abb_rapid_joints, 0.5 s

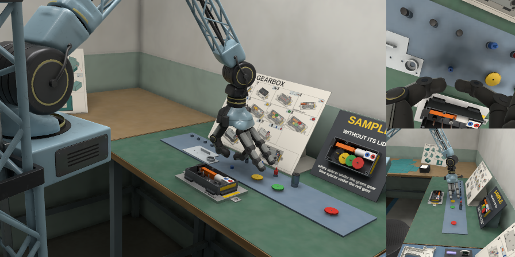R joints -3 46 -20 106 28 32 54, 694 -139 50, 1 0 -100, 0 -100 0, 14, tips 0 -20 158, 30 125 157, 0 17 160, -30 122 159. Torso joints 539. Camera -465 -759 579, 79 53 -32, 57 -82 5
MoveAbsJ [-3.1,46.5,-20.4,105.7,28.4,32.5,54.5], vmax, fine, tool0;
g_MoveTo 13.9;
Set_thumb [0.0,-19.8,157.8];
Set_index [30.3,124.8,156.8];
Set_middle [0.0,17.4,160.0];
Set_ring [-30.3,122.2,159.2];
Set_torso [539.4];

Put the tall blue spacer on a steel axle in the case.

MoveAbsJ [-4.9,48.5,-22.7,104.2,31.9,33.4,63.3], vmax, fine, tool0;
g_MoveTo 14.0;
Set_thumb [0.0,-20.0,157.9];
Set_index [30.3,125.1,156.3];
Set_middle [0.0,17.6,160.0];
Set_ring [-30.3,125.3,156.2];
